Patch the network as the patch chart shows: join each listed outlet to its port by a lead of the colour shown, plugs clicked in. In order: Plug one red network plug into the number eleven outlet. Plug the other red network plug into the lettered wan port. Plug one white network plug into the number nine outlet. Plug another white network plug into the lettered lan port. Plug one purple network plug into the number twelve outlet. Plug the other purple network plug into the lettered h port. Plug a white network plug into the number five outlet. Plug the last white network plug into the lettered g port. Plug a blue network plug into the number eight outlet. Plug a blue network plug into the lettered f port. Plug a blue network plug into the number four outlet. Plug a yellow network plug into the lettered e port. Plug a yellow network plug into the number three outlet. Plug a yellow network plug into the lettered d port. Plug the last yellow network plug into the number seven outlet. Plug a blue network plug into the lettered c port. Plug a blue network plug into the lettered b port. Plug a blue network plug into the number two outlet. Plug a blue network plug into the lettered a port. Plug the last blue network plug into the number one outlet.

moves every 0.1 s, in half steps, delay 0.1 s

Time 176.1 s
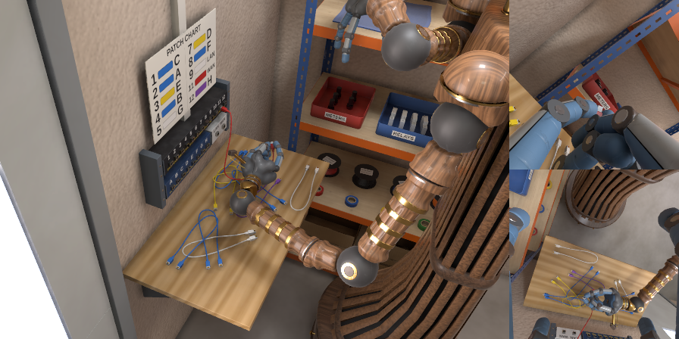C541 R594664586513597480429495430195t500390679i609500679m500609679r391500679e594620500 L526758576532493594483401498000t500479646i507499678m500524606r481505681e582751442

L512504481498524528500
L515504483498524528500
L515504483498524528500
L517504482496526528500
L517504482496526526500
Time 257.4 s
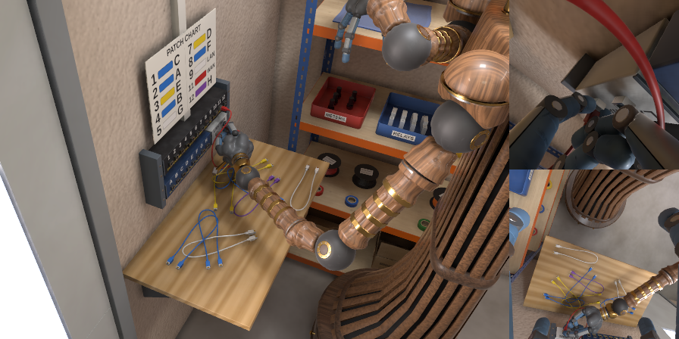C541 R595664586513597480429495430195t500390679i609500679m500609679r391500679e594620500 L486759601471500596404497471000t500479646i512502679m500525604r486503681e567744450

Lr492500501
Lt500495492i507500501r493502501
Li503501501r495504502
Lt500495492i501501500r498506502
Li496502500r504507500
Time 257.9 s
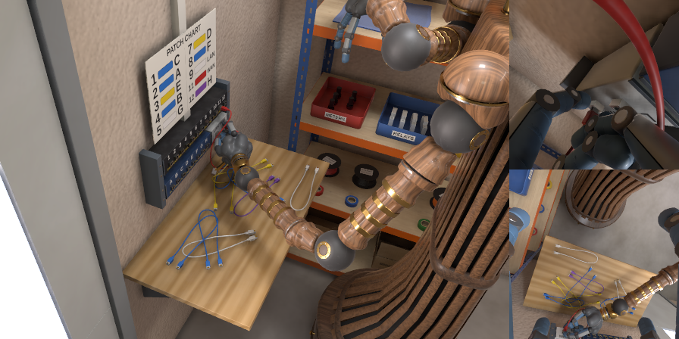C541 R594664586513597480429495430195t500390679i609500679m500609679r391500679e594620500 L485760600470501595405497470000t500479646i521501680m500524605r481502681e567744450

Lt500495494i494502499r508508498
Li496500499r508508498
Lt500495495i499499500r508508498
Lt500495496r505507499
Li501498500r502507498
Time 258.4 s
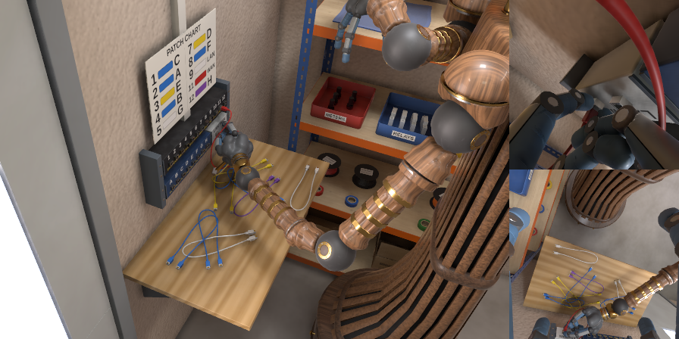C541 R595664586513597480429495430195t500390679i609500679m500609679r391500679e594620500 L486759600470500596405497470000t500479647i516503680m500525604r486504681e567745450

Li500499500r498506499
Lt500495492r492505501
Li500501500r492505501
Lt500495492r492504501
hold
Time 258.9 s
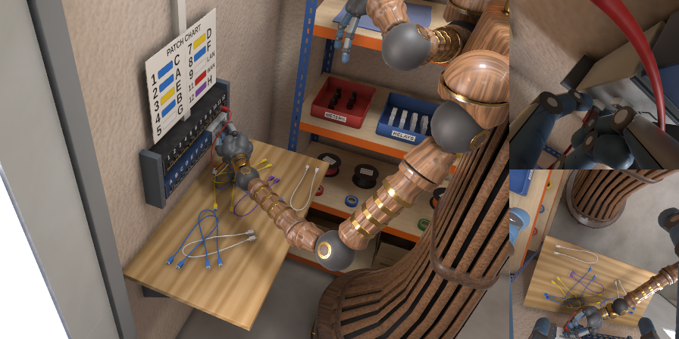C541 R595664586513597480429495430195t500390679i609500679m500609679r391500679e594620500 L486760601470500596405497470000t500479646i517502680m500524605r484504680e567745450

Lt500495494i506498500r492504501
Lt500495495r491504501
Lt500495495i505498499r491504502
Lt500495496r492504503
Lr497504503
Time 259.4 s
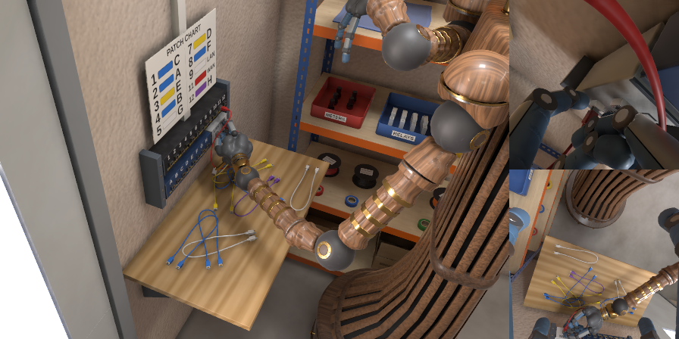C541 R595664586513597480429495430195t500390679i609500679m500609679r391500679e594620500 L485760601470500595405497470000t500479647i522500679m500525604r478504679e567744450

Lr503504501
Lt500495491r508504499
Lt500495492r508504499
Lt500495492r508504499
Lt500495493r504505499
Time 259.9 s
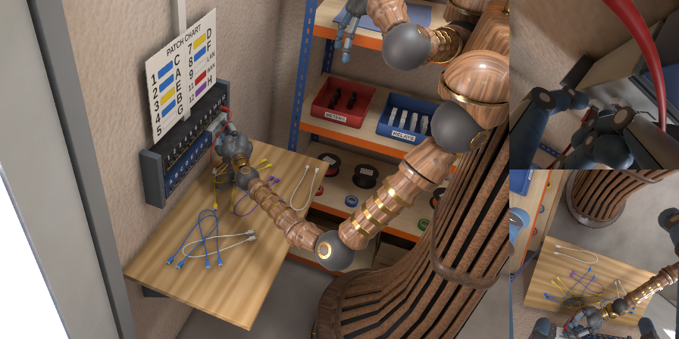C541 R595664586513597480429495430195t500390679i609500679m500609679r391500679e594620500 L485759600470500595405497470000t500479646i522500679m500524605r485504680e567745450

Lr499505499
Lt500495494r492505500
hold
Lt500495495r492505500
Lt500495495r490505502
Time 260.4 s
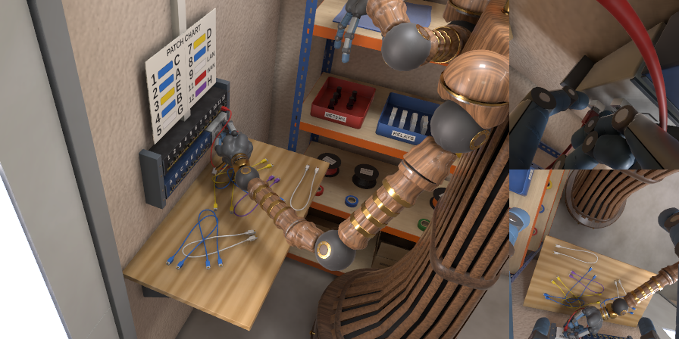C541 R595664586513597479429495430195t500390679i609500679m500609679r391500679e594620500 L485760601470500595405497470000t500479646i522500679m500524604r483504679e567744450

Lt500495496r490505504
L504496498500502498500t500495495r494504504
L508496497502504496500t500495492r500503502
L514496495502508496500r506502500
L520498494502512496500t500495492r508499499
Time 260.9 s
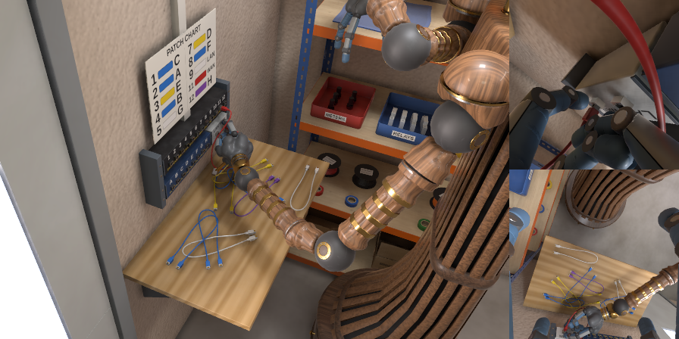C541 R595664586513597480429495430195t500390679i609500679m500609679r391500679e594620500 L486759600472500596404499472000t500479647i522500679m500524605r477507681e567744449

L520498496500512498500r503496499
L520498500500512500500r497495499
L516496503t500495494r494496500
L510498505500504500500t500495494r495497499
L507498505t500495495r498498499
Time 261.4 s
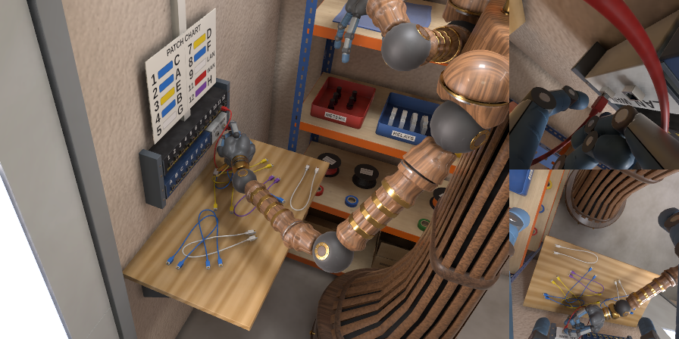C541 R595664586513597480429495430195t500390679i609500679m500609679r391500679e594620500 L491759599481500598402500481000t500479646i522500679m500524605r479502680e565743447

Lt500495495
Lt500495496
Lt500495496
hold
hold
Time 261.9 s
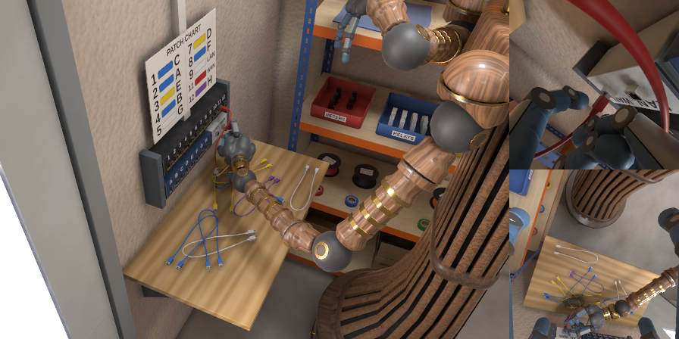C541 R595664586513597479429495430195t500390679i609500679m500609679r391500679e594620500 L491759600482500598402501482000t500480650i522500679m500524605r478500679e565743447

Lt500494491
Lt500495492
Lt500495492i492500500r508500500
Lt500495493
Lr508500499
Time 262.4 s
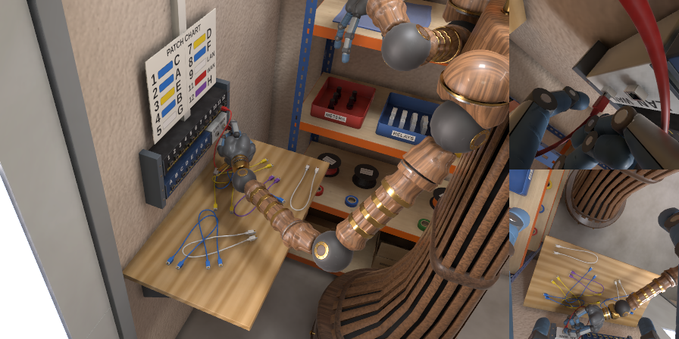C541 R595664586513597480429495430195t500390679i609500679m500609679r391500679e594620500 L491759600482500598402500482000t500479647i520500679m500524605r481500679e565743447

Lt500495494i490500497r511500496
Lt500495495i489500496r512500495
Li489500496r512500495
Lt500495496i488500495r513500494
Lt500495495i487501494r515500492
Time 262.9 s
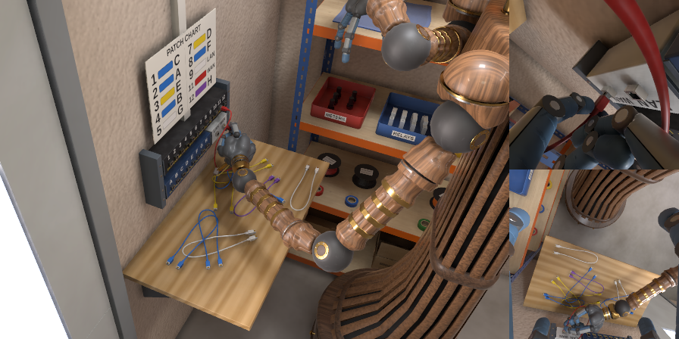C541 R595664586513597480429495430195t500390679i609500679m500609679r391500679e594620500 L491759600482500598402500482000t500479648i513500679m500524605r489500678e565743447

Lt500495491r516500490
Lt500495492r516501490
Lt500495492
Lt500495493r516502490
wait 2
L500496502
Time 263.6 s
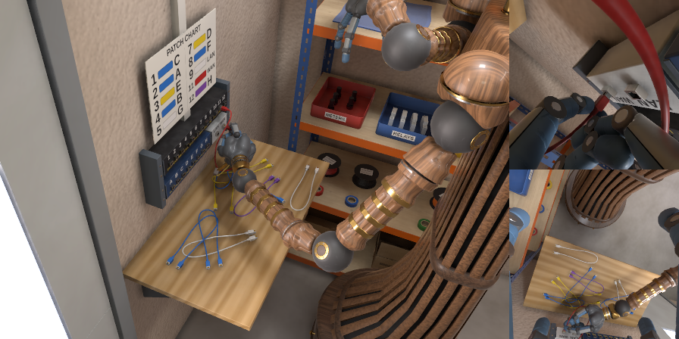C541 R595664586513597480429495430195t500390679i609500679m500609679r391500679e594620500 L491759600482500598402500482000t500479646i513500680m500524605r490499678e565742447

L498496502
L494496503
L492494503
L488496503
L486496503
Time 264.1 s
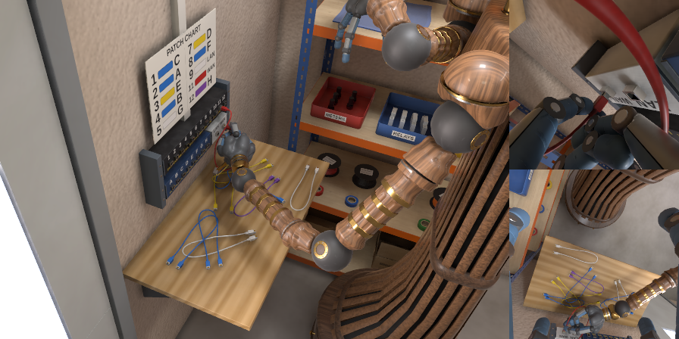C541 R595664586513597480429495430195t500390679i609500679m500609679r391500679e594620500 L491759600482500598402501482000t500479645i513497680m500524605r491498678e564742447

L484496503t500495493r510505494
L482498504r514509491
L480498504t500495494r516512490
L478498504t500495495r516512490
L478498502
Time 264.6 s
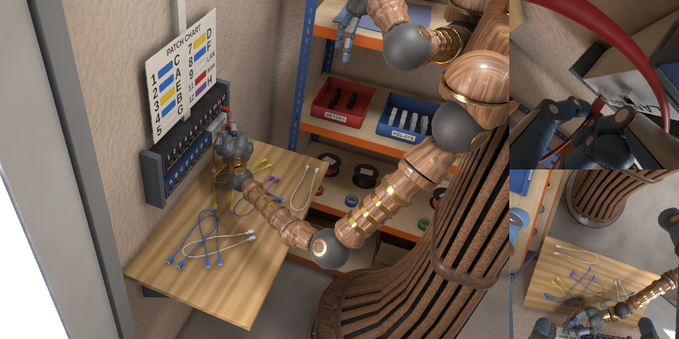C541 R595664586513597480429495430195t500390679i609500679m500609679r391500679e594620500 L489759600483500599401500483000t500479645i512493679m500525605r490494678e563741449

L478500502t500495496r516512490
hold
L482498502
hold
hold
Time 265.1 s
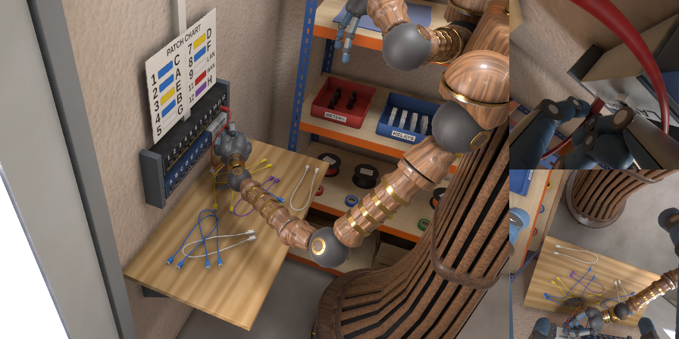C541 R595664586513597480429495430195t500390679i609500679m500609679r391500679e594620500 L488759600483500599401500483000t500479648i513492679m500524605r490494678e562741449

hold
L488498503
L494498501
L500500500
L504500500
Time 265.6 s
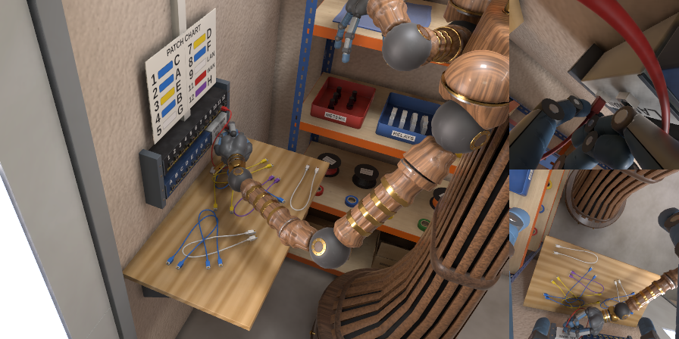C541 R595664586513597480429495430195t500390679i609500679m500609679r391500679e594620500 L489759600483500599401500483000t500479648i513494680m500524605r490496678e562741449

L506500499
L504500500t500495495r507502496
L502500500t500495494r513502492
Lt500495492r516502490
Lr516503490
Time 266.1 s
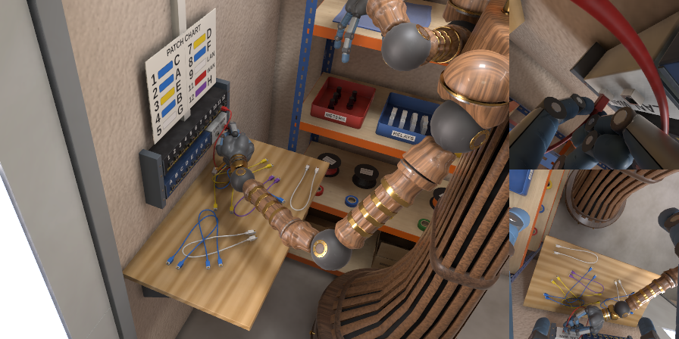C541 R594664586513597480429495430195t500390679i609500679m500609679r391500679e594620500 L490759600482500598402500482000t500479649i512499680m500524605r490499678e564742448

Lt500495492r516504490
Lr516505490
Li507500501r493503501
Lt500495494i508499501
Lt500495495r492502501
Lt500495495i506499500r492500500
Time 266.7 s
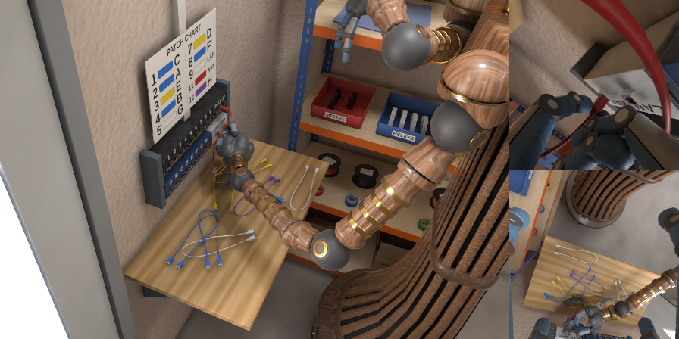C541 R595664586513597480429495430195t500390679i609500679m500609679r391500679e594620500 L490759600482500598402500482000t500479646i516499680m500524604r486501678e564742448

Lt500495496i501501500r494498500
Lt500495495i500501499r497498500
Lt500495492i499502499r500499501
Lt500495492
Lt500495492
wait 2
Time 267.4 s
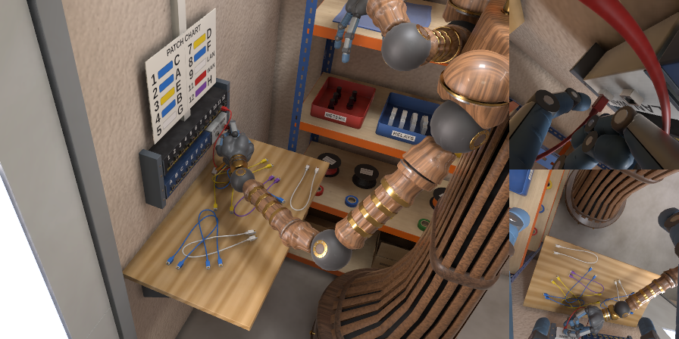C541 R595664586513597479429495430195t500390679i609500679m500609679r391500679e594620500 L489759600482500598402500482000t500479646i519500679m500524605r480500679e564742448

L506498501t500495494
L510498501500498502500t500495495
L510498499500496502500t500495495
L508498499t500495496
L506498501500498500500t500495496
L504498502t500495495
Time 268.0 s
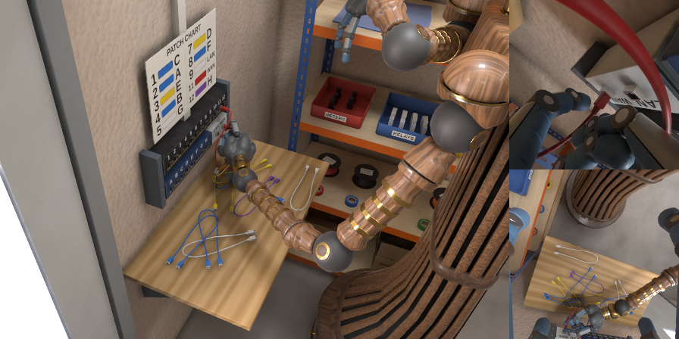C541 R595664586513597479429495430195t500390679i609500679m500609679r391500679e594620500 L491759600480500598402500480000t500479648i519500679m500524605r480500679e566743447

Lt500495492
hold
Lt500495492
Lt500495493
hold
Lt500495494i491500498r508500498
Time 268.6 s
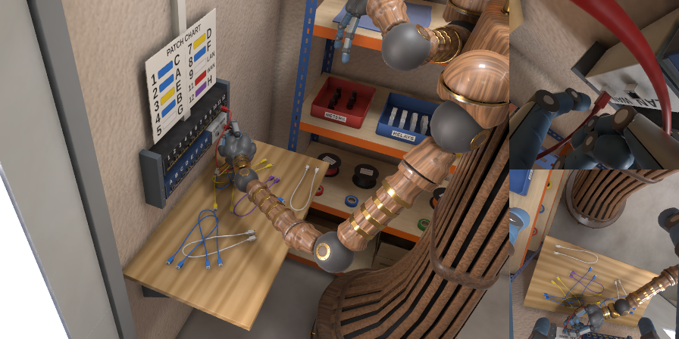C541 R595664586513597480429495430195t500390679i609500679m500609679r391500679e594620500 L491759600479500598402500479000t500479646i519500679m500524605r480500679e566743447

Lt500495495
Lt500495495i491500497r509500498
Lt500495496i489500496r510500497
Lt500495495i489500496r510500497
Lt500495492r511500496
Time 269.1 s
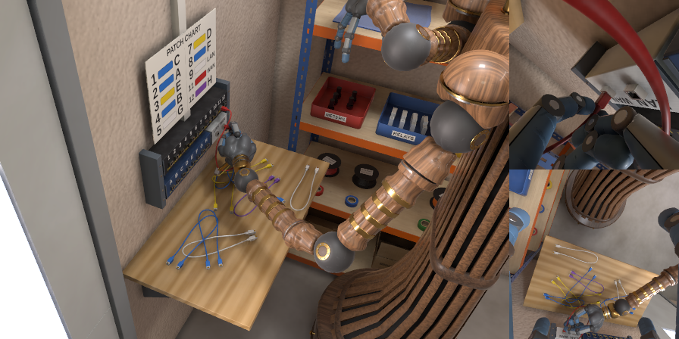C541 R595664586513597480429495430195t500390679i609500679m500609679r391500679e594620500 L491759600479500598402500479000t500479648i512500678m500524605r489500678e566743447

Lt500495492i487500494r513500494
Lt500495492i484500491r516500491
Lr516500490
Li484501490
Lt500495494
hold
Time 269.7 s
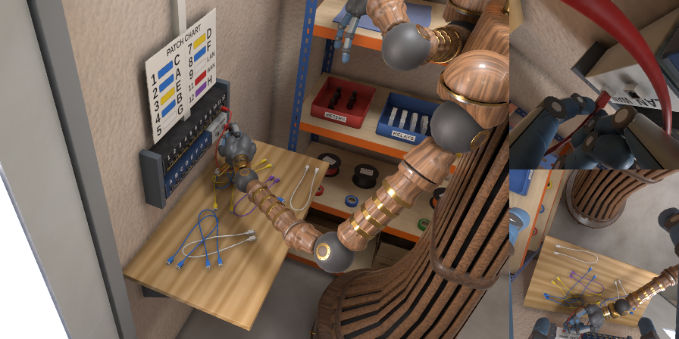C541 R595664586513597479429495430195t500390679i609500679m500609679r391500679e594620500 L491759600479500598402500479000t500479647i512500679m500525604r490500678e566743447

hold
L500498502
L498498504
L496498504
L492498503
L490498503
L488498503
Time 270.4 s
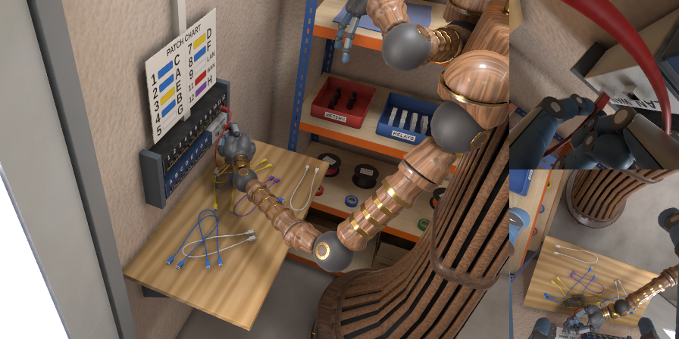C541 R595664586513597480429495430195t500390679i609500679m500609679r391500679e594620500 L490759600480500598402500480000t500479646i512498679m500524605r490498678e565743448

L486498503
L484498503
L484498503
L484498503
L482498502
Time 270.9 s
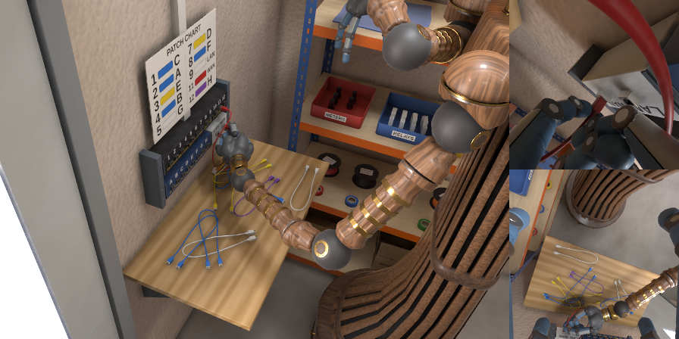C541 R595664586513597480429495430195t500390679i609500679m500609679r391500679e594620500 L489759600480500598402500480000t500479647i511494678m500524604r490494678e564742449

Lt500495495r509510495
Lt500495493r514512491
Lt500495492r516512490
Lt500495492
hold
L484498501t500495494
hold
L482498502
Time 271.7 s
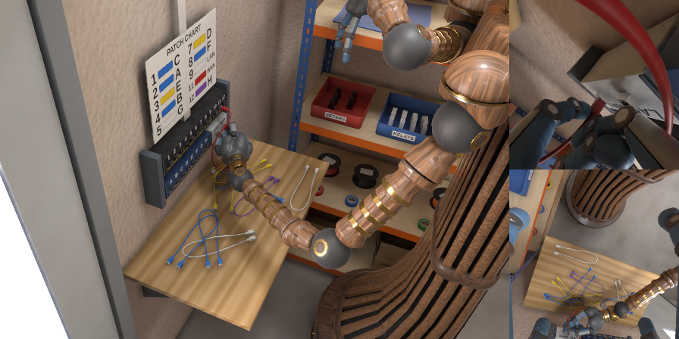C541 R595664586513597480429495430195t500390679i609500679m500609679r391500679e594620500 L488759600481500598402500481000t500479646i511492678m500525604r490492677e564742450

hold
L480498502
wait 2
L480498504
hold
L478498502
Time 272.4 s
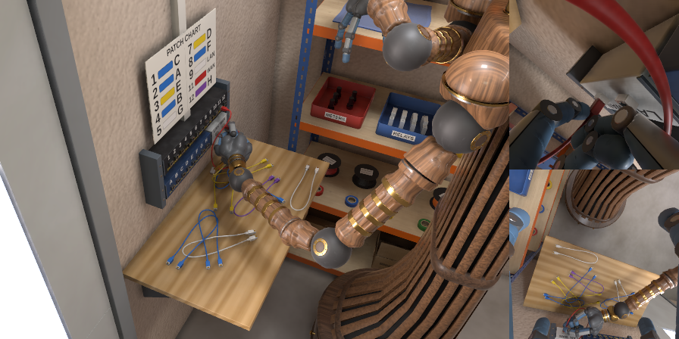C541 R595664586513597480429495430195t500390679i609500679m500609679r391500679e594620500 L488759600481500598402500481000t500479645i511490678m500524605r490491677e563742450

hold
L478498504
hold
hold
L486498501
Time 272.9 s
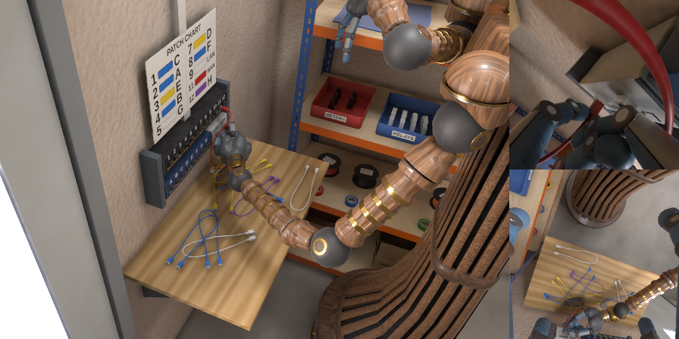C541 R595664586513597480429495430195t500390679i609500679m500609679r391500679e594620500 L487759600481500598402500481000t500479646i511489678m500525604r490490677e563742450

L492498501
L502498502
L510498499
L512498499
L512500499
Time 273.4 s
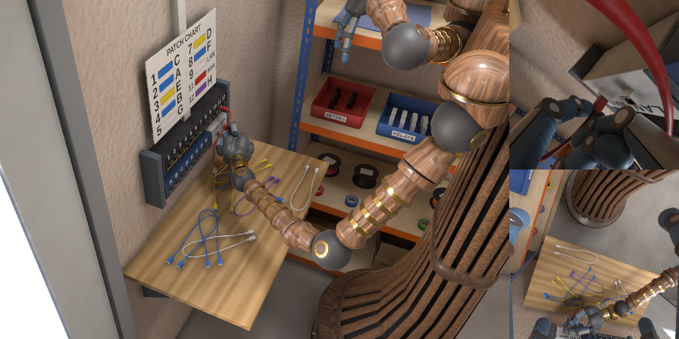C541 R594664586513597479429495430195t500390679i609500679m500609679r391500679e594620500 L490759600480500598402500480000t500479645i511497678m500524605r490498677e565743449

L508498497
hold
Lt500495495r513497493
Lt500495496r515496491
Lt500495496r516495490
Lr516495490
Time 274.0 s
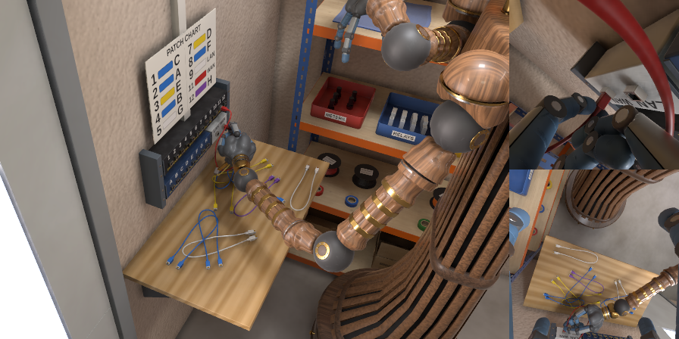C541 R594664586513597480429495430195t500390679i609500679m500609679r391500679e594620500 L491759600479500598402500479000t500479647i511501679m500525604r490500678e566743448

Lt500495492
Li508500501r492497501
hold
Li508501501r492499501
Lt500495494i508501500r492502500
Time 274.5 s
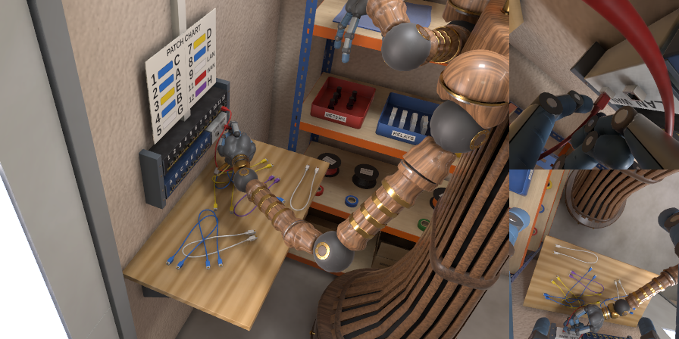C541 R595664586513597480429495430195t500390679i609500679m500609679r391500679e594620500 L491759600479500598402500479000t500479646i517500679m500524605r485497678e566743448

Li503500499r495503500
Lt500495495i501500500r498502501
Lt500495496i499499501
Lt500495496
Li499500500r501501500
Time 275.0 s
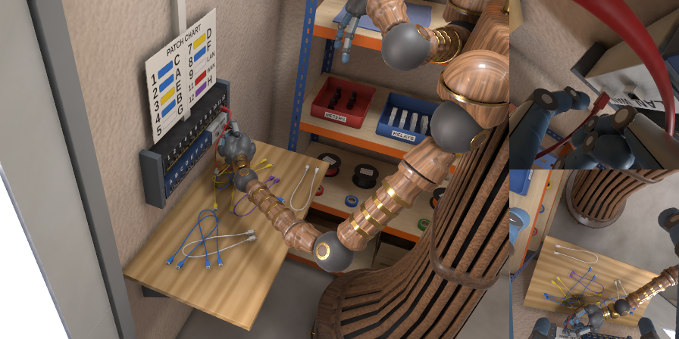C541 R595664586513597479429495430195t500390679i609500679m500609679r391500679e594620500 L491759600479500598402500479000t500479648i521500679m500524605r480499679e566743448

Lt500495492
hold
Lt500495492
Lt500495493
L504498500t500495494
L505498493
L507498487t500495495e509504493
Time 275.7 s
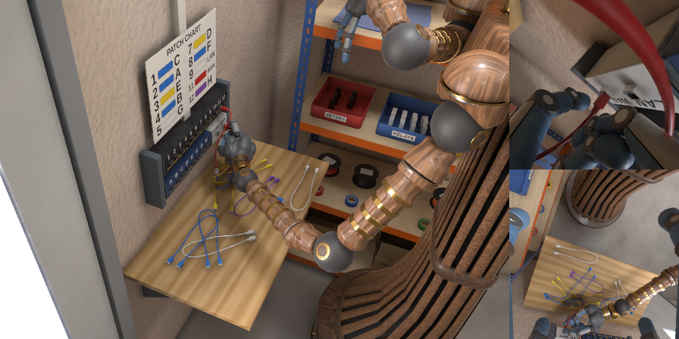C541 R595664586513597479429495430195t500390679i609500679m500609679r391500679e594620500 L491759600479500598402500479000t500479646i520500679m500524605r480500679e566743447

L510498475t500495495e515506483
L513498461t500495496e515504469
L511498443e520500456
L512496429498502502500e525498448
L513496421498506504500t500495492e523494444
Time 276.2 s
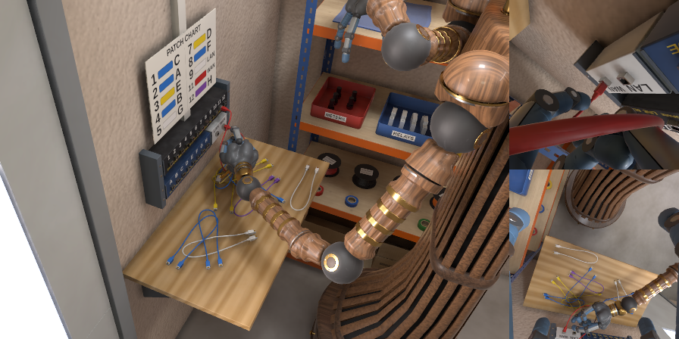C541 R595664586513597479429495430195t500390679i609500679m500609679r391500679e594620500 L493759588479500598402500479000t500479649i520500679m500524605r480500679e570744439

L515496422497510508500e517490446
L522494432495516512500t500495492e508486453
L529492443495522514500t500495493e496480458
L532488453494526519500e485474463
L537486461492528523500t500495494
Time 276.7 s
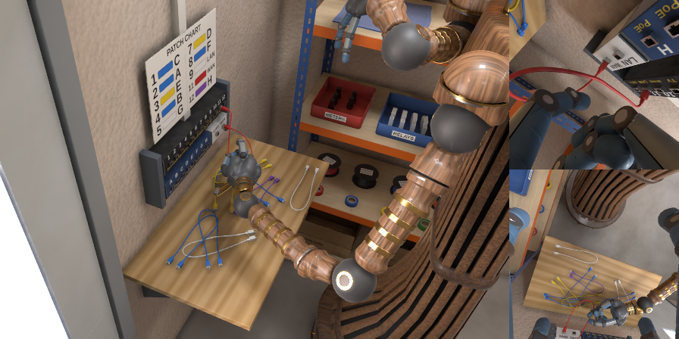C541 R595664586513597479429495430195t500390679i609500679m500609679r391500679e594620500 L499758569491502600401489491000t500479646i520500679m500524605r480500679e575741424

L541488466490530523500t500495495
L542490470490530523500
L544494478490530523500t500495496
L549498486490530523500t500495495
L552500493490530523500t500495492
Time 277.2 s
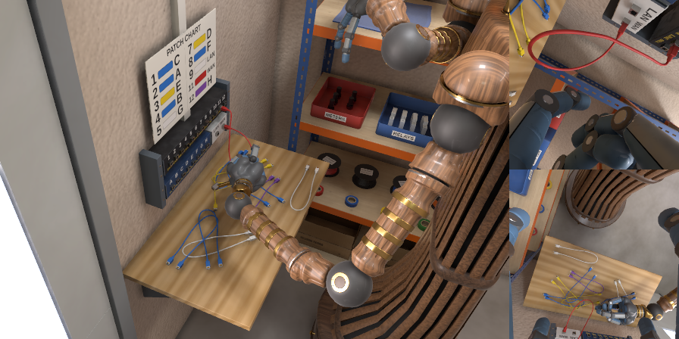C541 R595664586513597479429495430195t500390679i609500679m500609679r391500679e594620500 L511756561516512598407469519000t500479648i520500679m500524605r480500679e569733415

L554504499488530523500t500495492
L556506503488528523500t500495492
L558508503488528523500
L558508503488528523500
L556508503486526523500
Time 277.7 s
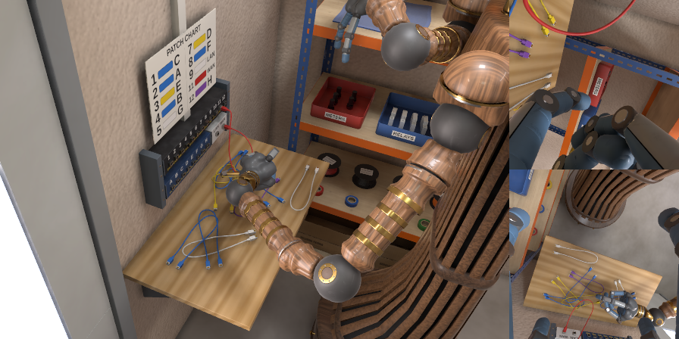C541 R595664586513597479429495430195t500390679i609500679m500609679r391500679e594620500 L526759560536528589425453546000t500479646i520500679m500524605r480500679e560724413

L561508505486526523500t500495495
L561506505486526523500
L561506505486524523500t500495496
L559508505486524523500t500495495
L555510511484524524500t500495492e452458526
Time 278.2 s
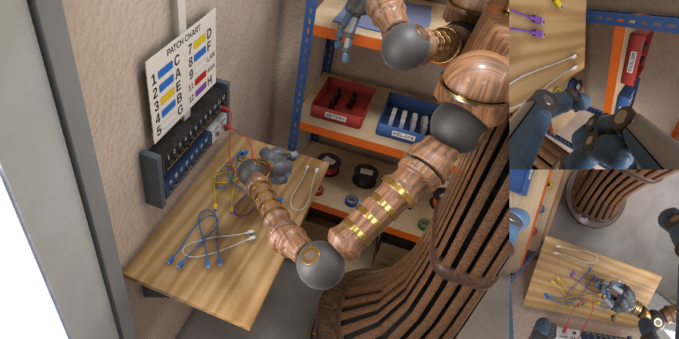C541 R595664586513597480429495430195t500390679i609500679m500609679r391500679e594620500 L541762560546547575447446566000t500479648i520500679m500524605r480500679e549712413

L548512520484522524500
L539514533484522525500t500495492
L532516543484522525500
L525520552484520525500
L519522559484520527500t500495495
